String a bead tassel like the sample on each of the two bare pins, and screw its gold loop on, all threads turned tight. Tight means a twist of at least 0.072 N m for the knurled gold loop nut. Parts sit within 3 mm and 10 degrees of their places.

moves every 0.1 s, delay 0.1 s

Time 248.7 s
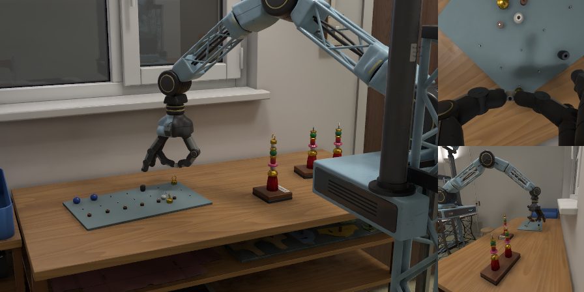C516 R468644690500600500403500524010t500482658i530597676m500514660r470595676e548511637

R548484517499502499500
R547484517499502499500
R547485518500502500500
R547484518500502500500
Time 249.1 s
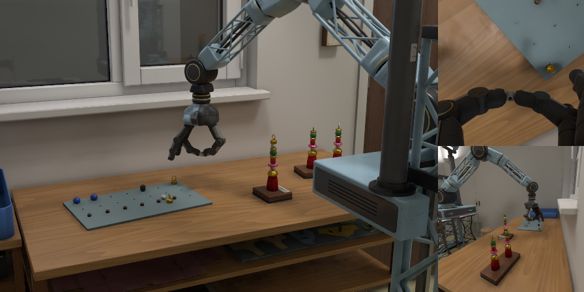C516 R489637698500600500404500527009t500482658i530595677m500514660r470594676e562500639

R548484517500503499500
R547484518
R547484518499502499500
R548484518499502500500
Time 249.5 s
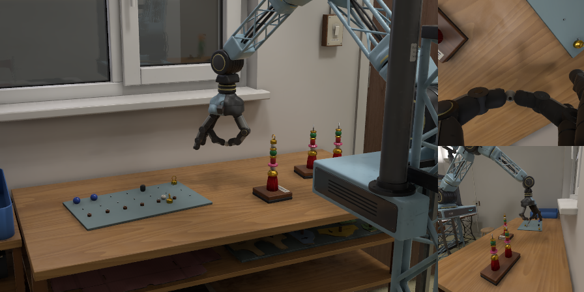C516 R510630705500600501405500530009t500482658i530595677m500514660r470594676e575492639

R547485518500502500500
R547484517500502499500
R547484517500502499500
R547484518500502500500
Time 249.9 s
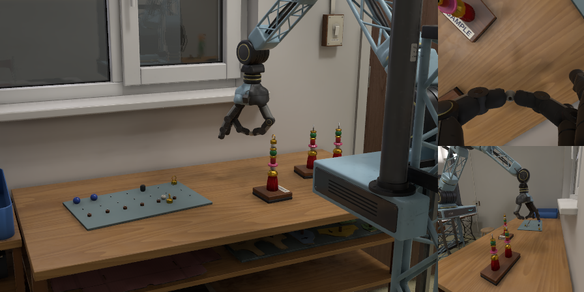C516 R531623713500600500406500533009t500482658i530595677m500514660r470594676e588486638

R548485518500502500500
R547485518500502500500
R547484517499503499500
R547484517
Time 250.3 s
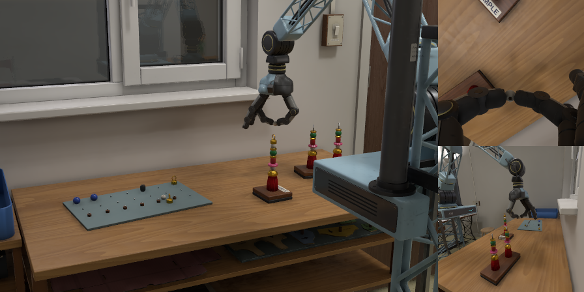C516 R552616720499600501407499536009t500482658i530595677m500514660r470594676e599482637

R547485518500502500500
R547487517500502500500
R542490515500502500500
R534495513
